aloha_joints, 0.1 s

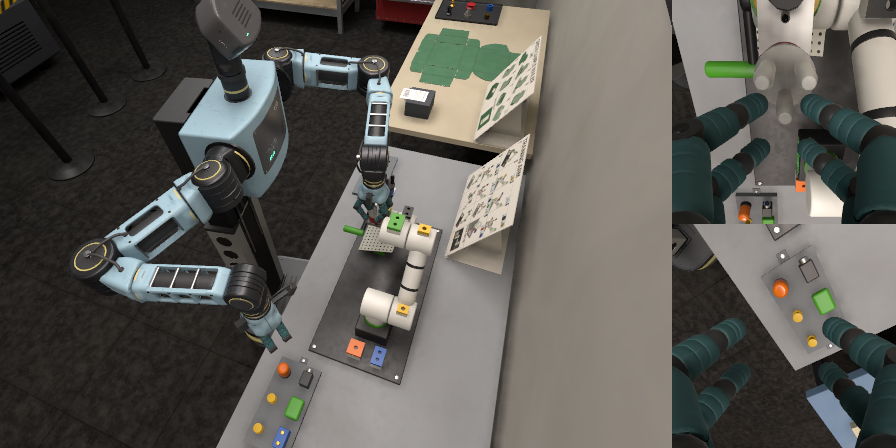R joints 97 131 -95 136 -93 93 -135, 222 -460 1066, 0 1 -100, 78 -63 0, 51, tips 18 -33 131, 19 34 131, -19 34 131, -19 -34 131. L joints 86 11 -96 97 -95 84 76, 396 -37 1014, 1 0 -100, 99 -17 0, 21, tips 18 19 131, 19 -18 131, -19 -18 131, -19 18 131. Torso joints 805. Base. Camera 486 -736 1896, -17 58 -80, 98 21 -6
[1.501, 0.199, -1.676, 1.689, -1.660, 1.464, 1.332, 0.19, 0.018, 0.019, 0.131, 0.019, -0.018, 0.131, -0.019, -0.018, 0.131, -0.019, 0.018, 0.131, 1.689, 2.279, -1.660, 2.378, -1.619, 1.623, -2.356, 0.45, 0.018, -0.033, 0.131, 0.019, 0.034, 0.131, -0.019, 0.034, 0.131, -0.019, -0.034, 0.131, 0.805, 0.000, 0.000, 0.000]

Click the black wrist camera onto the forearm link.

[1.541, 0.206, -1.637, 1.703, -1.615, 1.506, 1.334, 0.18, 0.018, 0.018, 0.131, 0.019, -0.019, 0.131, -0.019, -0.018, 0.131, -0.019, 0.018, 0.131, 1.656, 2.215, -1.814, 2.319, -1.723, 1.476, -2.447, 0.38, 0.018, -0.028, 0.131, 0.019, 0.029, 0.131, -0.019, 0.029, 0.131, -0.019, -0.029, 0.131, 0.804, 0.000, 0.000, 0.000]
